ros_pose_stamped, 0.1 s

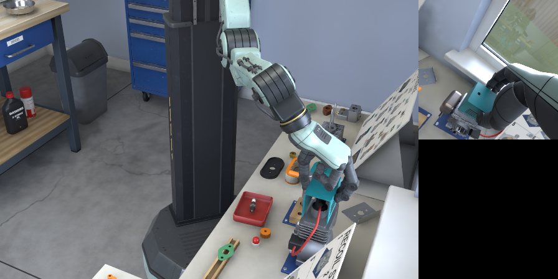R 745 3 220, 1 1 -100, 69 72 1, 52, tips 20 20 149, 30 91 150, 8 91 150, -13 51 67. Camera 1486 -505 887, -80 27 -53, 31 95 0
pose: {position: {x: 0.7454, y: 0.0031, z: 0.2202}, orientation: {x: 0.374, y: 0.927, z: 0.006, w: 0.005}}
gripper: {position: 0.0522}
thumb: {thumb_x: 0.0199, thumb_y: 0.0198, thumb_z: 0.1485}
index: {index_x: 0.0304, index_y: 0.0911, index_z: 0.1500}
middle: {middle_x: 0.0083, middle_y: 0.0910, middle_z: 0.1499}
ring: {ring_x: -0.0134, ring_y: 0.0514, ring_z: 0.0672}

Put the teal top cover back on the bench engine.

pose: {position: {x: 0.7449, y: 0.0033, z: 0.2170}, orientation: {x: 0.374, y: 0.927, z: 0.006, w: 0.004}}
gripper: {position: 0.0374}
thumb: {thumb_x: 0.0214, thumb_y: 0.0397, thumb_z: 0.1454}
index: {index_x: 0.0294, index_y: 0.0816, index_z: 0.1488}
middle: {middle_x: 0.0081, middle_y: 0.0808, middle_z: 0.1476}
ring: {ring_x: -0.0133, ring_y: 0.0505, ring_z: 0.0677}
